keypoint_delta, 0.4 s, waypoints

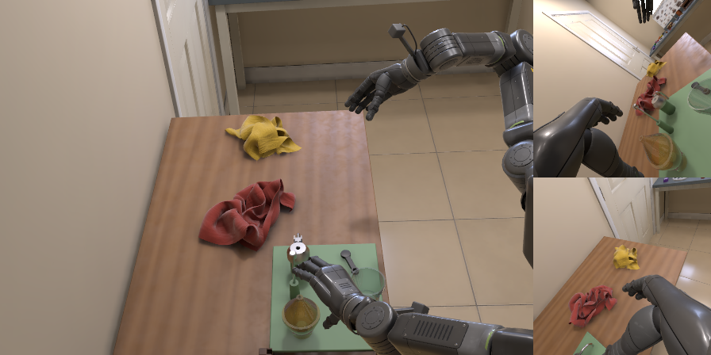R 147 855 1193, -65 63 -43, -27 34 90, 96, tips 15 -12 123, 21 106 124, 4 106 125, -13 107 122, -28 104 102. L 25 981 767, -43 83 36, 23 48 -85, 92, tips 15 7 124, 21 -100 125, 4 -100 125, -12 -101 122, -28 -101 104. Camera 1164, -5 66 75, 100 8 0

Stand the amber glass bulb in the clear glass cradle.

R500500500 L495527533447471467524531486t500500500i500500500r500500500l500499500
